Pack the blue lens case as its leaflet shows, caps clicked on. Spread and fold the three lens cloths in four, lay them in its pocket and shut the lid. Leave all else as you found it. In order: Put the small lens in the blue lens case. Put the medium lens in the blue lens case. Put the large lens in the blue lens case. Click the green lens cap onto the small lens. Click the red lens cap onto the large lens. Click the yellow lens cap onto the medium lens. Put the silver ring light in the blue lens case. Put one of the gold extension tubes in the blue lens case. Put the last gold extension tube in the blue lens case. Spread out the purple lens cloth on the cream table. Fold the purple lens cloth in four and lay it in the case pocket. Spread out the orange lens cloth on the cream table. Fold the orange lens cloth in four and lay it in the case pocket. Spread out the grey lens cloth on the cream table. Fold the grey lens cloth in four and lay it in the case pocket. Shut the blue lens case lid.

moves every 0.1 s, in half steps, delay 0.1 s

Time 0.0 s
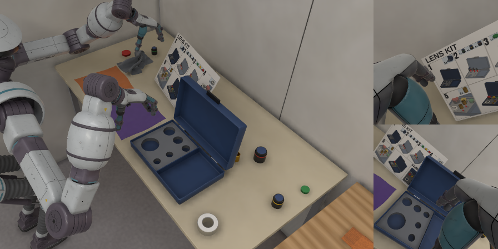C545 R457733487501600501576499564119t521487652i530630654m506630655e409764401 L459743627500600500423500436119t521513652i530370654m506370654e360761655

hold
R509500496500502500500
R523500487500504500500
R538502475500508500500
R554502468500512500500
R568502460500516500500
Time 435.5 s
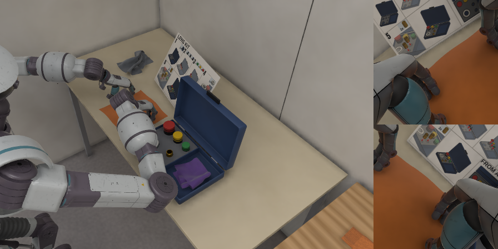C545 R454810557500600499569501572040t521528653i530588654m506588654e480772432 L425808596500600500414500450040t521472653i530412654m506412655e286752587

R500508500m500500501 Li500500501
L500510500
hold
Ri500500501 Li500499500m499500500
Rm500501500
Rt500505499i500498500m500497500 L500510500t500496500i500506500m499504500
Rt500507500i500495500m500495500 Lt500494500m500505500
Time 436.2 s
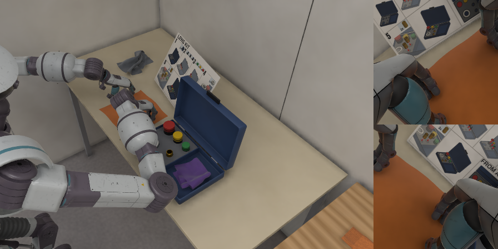C545 R454809557499600500569501572039t521528654i530588655m506588654e480772432 L425808596500600500414500450040t521472654i530412655m506411655e286752587

Ri500494500 Li500507500m500505500
Rt500505500m500495500 Lt500494500i500505500m500505500
R500510500t500501500i500498500m500499500 L500508500t500499499i500503499m500501500
Rt501514496i500491497m500495498 Lt501486496i500510497m500504498
Rt502525492i500484495m500492497 Lt503475492i500517494m501508497
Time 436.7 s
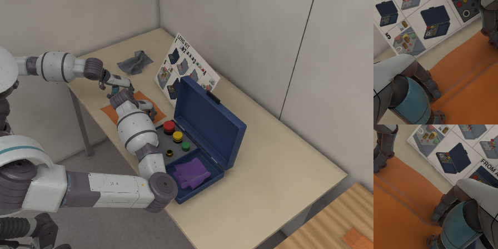C545 R454809557499600500569501572028t521534654i530583655m506582654e480772432 L425808596500600500414500450027t521466654i530419655m506418655e286752587

Rt503526491i500483495m500492497 Lt503475492i500516495m501509497
Rt502514495i500491498 Lt502486496i500509497m500505499
Rt500504499i500496499m500499500 Lt500495499i499504499
Rt500500501i500499500m500501501 L499502502t500500501i499502500m500499501
Rt500497502i500500501m500501502 Lt500503502i500501501m500498502
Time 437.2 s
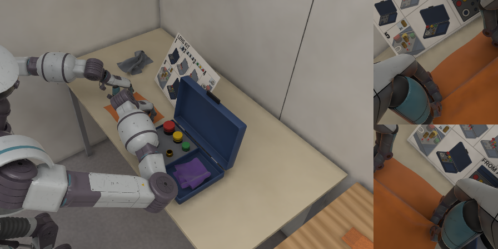C545 R454810557499600500569501572000t523552649i530571652m506573651e479772432 L425809596500600500414500450000t523448649i530431652m506426652e286753587

Rt500495502i500502501m500501502 Lt500505502i500500501
Rt499495502 Lt499505502i500499501
Rt499495501i500503501
Rt499496501 L500504500t499504501i500498501
Rt499496501i500503501m500502501 Lt499504501
Rt500496501 Lt499505501i500498501m500499501
hold
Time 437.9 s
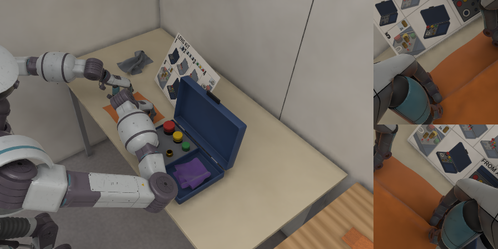C545 R454810557499600500569501572007t522546651i530572653m506574653e479772432 L425809596500600500414500450005t522453651i529431653m506425653e286752587

Rt500496501i500503501 Lt500504501
Li500498501
hold
Rt500503500i500499500m500499500 Lt500497500i500502500m500501500
Rt501510498i500494499m500497500 Lt501489497i500506498m500504499
Rt502517494i500490497m500495498 Lt502482494i500511496m500506498
Rt502516494i500491497 Lt502484495i500510496m500506498
Rt501512496i499492498m500497499
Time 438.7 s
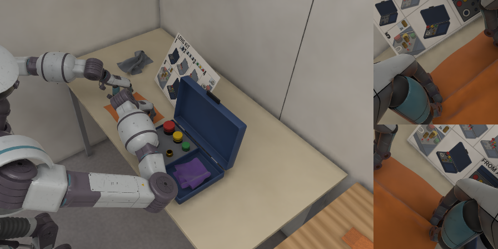C545 R454810557499600500569501572000t522551651i530569652m506572653e479772432 L425809596500600500414500450000t522450650i530433653m506428653e286752587

hold
Lt501488495i499510496m500502499
Rt501513496i500491497m500497500 Lt501488495
Rt501514495
Rm500497499 Lm500502500
Rt501514495i500490497m501496499
R500502500 L502500501
R500496500 L502496501t502487495i500511496
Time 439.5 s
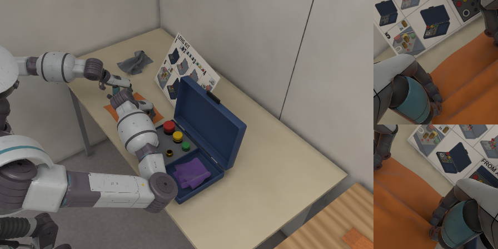C545 R454810557499600500569501572000t522551651i530569653m506568653e479772431 L425809596500600500414500450000t522448651i529433653m506432652e286752587

R500492500t501515494i499489496 L500492500
R500488500m500497499 L500488500
R500484500t501516494 L500486500i500512496
R500484500 L500486500m500502500
R500490500i500488496 L499492502m500502499
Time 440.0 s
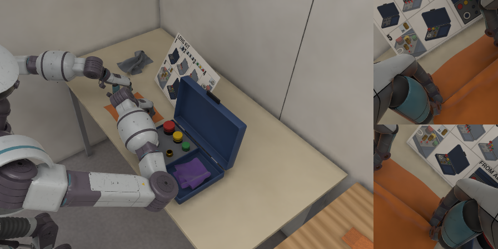C545 R454807557499600499569501572000t522551651i529569654m506567653e480771432 L425806596500600500414500450000t522445649i530435653m506433652e286752588

Lt502490497
L500500500i499510496
Rm500497499 Lt501509504i500499501m500497503
Lt501505504i500502501m500500503
Lt501503503m500501502
L500500500t501501500i499501499m500501500
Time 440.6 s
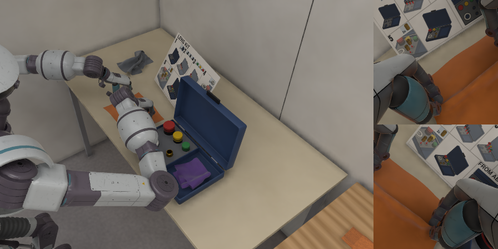C545 R454806557499600499569501572000t522551652i530569654m506566652e480771432 L425805596500600500414500450000t520448651i530433654m506432653e286751588

Ri499488495 Lt502490496i499507497m500504498
Lt502482493i499512495m500506497
Lt503479492i499514494m500507497
L502496496t502489496i500506497m500499499
L506494494t502509500i500490500m500490500
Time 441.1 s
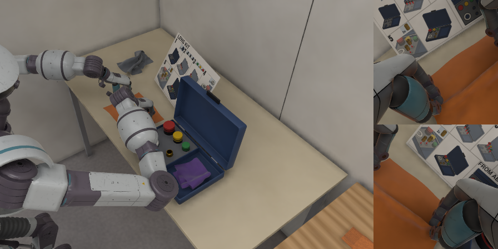C545 R454806557499600499569501572000t522551651i529569654m506566652e480771432 L425805596500600500414500450000t520447652i530435654m506437653e286751588

L505494496t502523502i500481501m499476502
Lt501525502i500477501m500479502
Lt500519501i500484500m500485501
Lm501494500
Lt500503500
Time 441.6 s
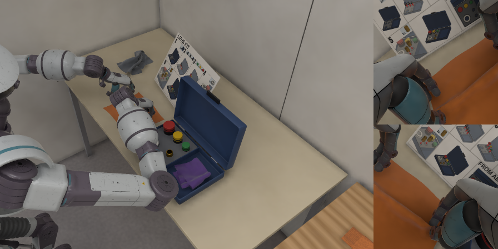C545 R454806557499600499569501572000t522551651i529569654m506566652e480771432 L426804595500600500414500450033t522468653i530415655m505415654e287751588

hold
hold
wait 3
L500508500
L500516500
L500520500
